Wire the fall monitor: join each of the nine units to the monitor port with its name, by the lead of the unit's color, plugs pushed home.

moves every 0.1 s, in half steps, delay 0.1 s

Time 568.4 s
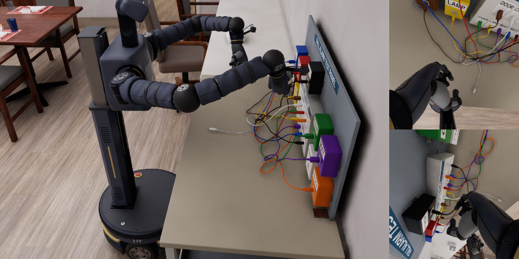C535 R586658556552522583490598480014t517527606i517567608m506544575r490540566l479539559e488644504 L540684632454558432436426480014t517474607i517432608m506456574r490460566l479461559e499654722

L446532559506546469500e448522553
L446530559501546468500e439520555
L445532561498546469500e429520555
L445532561496546469500e419516555
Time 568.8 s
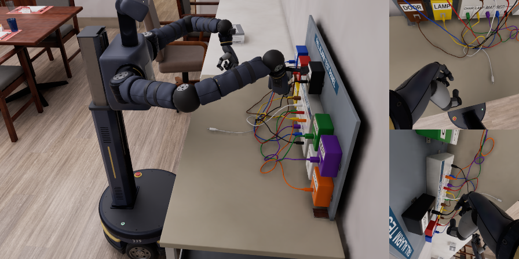C535 R586658556552522583490597480014t517527606i517567608m506544575r490540566l479539559e488644504 L527691645449571451417444505014t517474607i517432608m506456574r490460566l479461559e487658734

L443534560496548469500
L443532560493548470500
L445532561489546472500
L443534563485546474500
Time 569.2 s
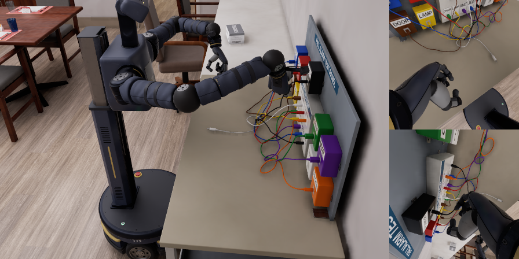C535 R586658556552522583490597480014t517527606i517567608m506544575r490540566l479539559e488645504 L515699659453581465414465537014t517474607i517432608m506456574r490460566l479461559e468661745

L443534563483548472500
L445534561482546474500
L449536559480544477500
L459536549482538481500
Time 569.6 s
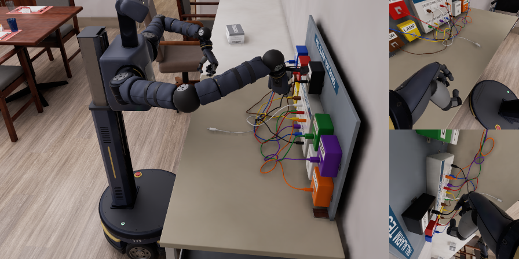C535 R586658556552522583490598480014t517527606i517567608m506544575r490540566l479539559e488645504 L503707672458585469427488567014t517474607i517432608m506456574r490460566l479461559e445660751

L469534534485528486500
L484522518492516494500
L495508506
hold
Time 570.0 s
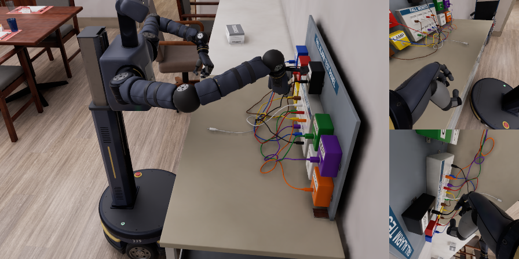C535 R586658556552522583490597480014t517527606i517567608m506544575r490540566l479539559e488645504 L498713679460586468439500579014t517474607i517432608m506456574r490460566l479461559e436659752

hold
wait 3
L500502500
hold
hold
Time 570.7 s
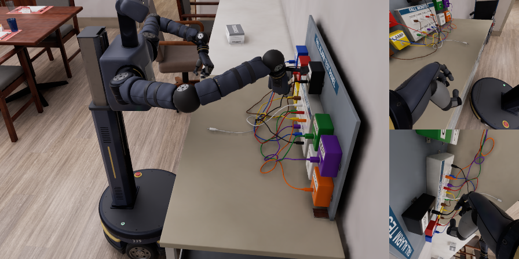C535 R586658556552522583490597480014t517527606i517567608m506544575r490540566l479539559e488645504 L498713679459586469439500579014t517474607i517432608m506456574r490460566l479461559e436659752

hold
B500500498
B500500491
B500500481
R498500496 B500500469
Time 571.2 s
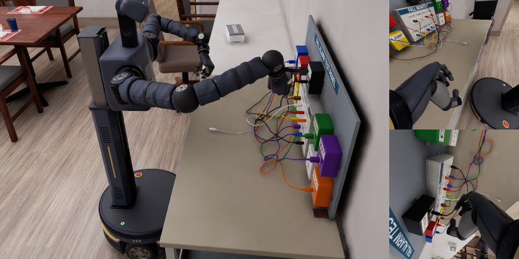C535 R585658553553522582490597480014t517527606i517567608m506544575r490540566l479539559e487645503 L499713678459586469440500580014t517474607i517432608m506456574r490460566l479461559e437659751

B500500459
R499500494 L501498496 B500500451
L501498498501502498500 B500500444
L501500498 B500500437
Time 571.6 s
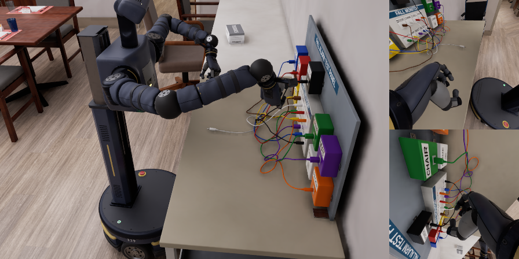C535 R575658531563522574487597482014t517527606i517567608m506544575r490540566l479539559e474645495 L506713666455586475451500587014t517474607i517432608m506456574r490460566l479461559e453659748

R498500499 B500500430
B500500425
B500500422
B500500421
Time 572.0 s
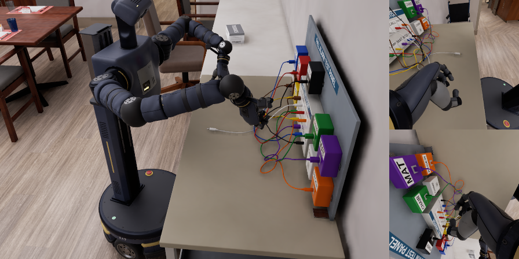C535 R554658498578522559484597485014t517527606i517567608m506544575r490540566l479539559e448645486 L515713645452586486472500596014t517474607i517432608m506456574r490460566l479461559e480659737

B500500420
B500500420
B500500422
B500500426
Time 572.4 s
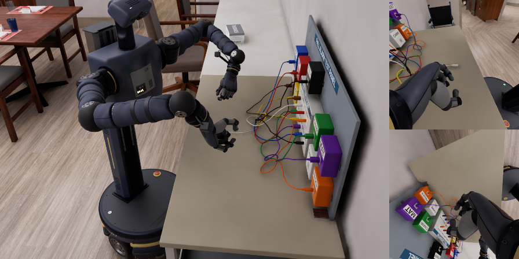C535 R522658468590522539480597489014t517527606i517567608m506544575r490540566l479539559e416645481 L520713619450586498496500600014t517474607i517432608m506456574r490460566l479461559e508659717

B500500431
R499500502499502502500 B500500437
B500500444
R502498501 B500500451
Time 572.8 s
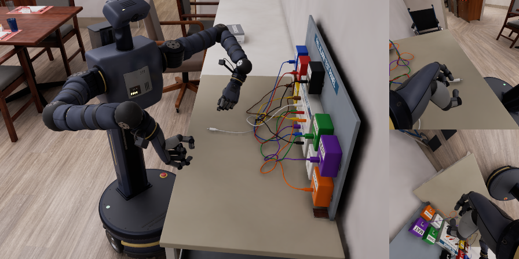C535 R490659449596523519478597493014t517527606i517567608m506544575r490540566l479539559e388645484 L518713598450586508516500599014t517474607i517432608m506456574r490460566l479461559e527659695

B500500460
R503498502 L500500503 B500500470
B500500481
R503500502500498500500 B500500491
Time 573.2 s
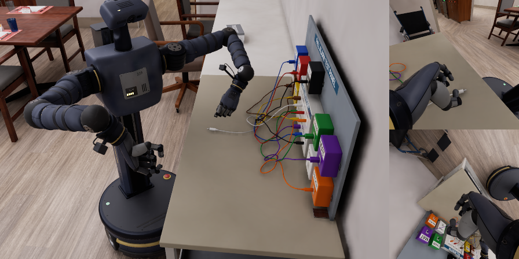C535 R471658442597523508477597496014t517527606i517567608m506544575r490540566l479539559e372644488 L516713586452586514527500596014t517474607i517432608m506456574r490460566l479461559e536659680

R503500502
L502500501
hold
hold
